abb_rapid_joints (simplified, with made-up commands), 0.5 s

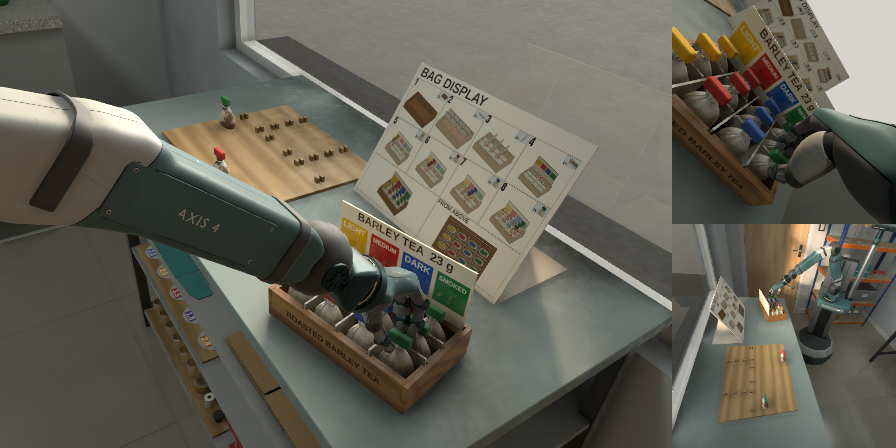R joints 57 16 115 4 -16, 367 -467 97, -6 -22 -97, 71 -69 11, 19, tips 15 30 124, 22 64 125, 4 64 125. Torso joints 473. Base. Camera -158 -341 642, 82 -6 -57, -4 -100 5
MoveAbsJ [57.2,15.7,115.1,4.5,-16.3], v10, fine, tool0;
g_MoveTo 18.9;
Set_thumb [15.0,30.0,124.2];
Set_index [21.5,63.8,125.3];
Set_middle [3.7,64.0,125.0];
Set_torso [473.3];
Set_base [0.0,0.0,0.0];

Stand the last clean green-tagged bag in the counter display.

MoveAbsJ [56.7,10.4,112.3,12.6,-16.2], v150, fine, tool0;
g_MoveTo 18.4;
Set_thumb [15.1,29.8,124.8];
Set_index [21.5,63.3,125.7];
Set_middle [3.7,63.3,125.0];
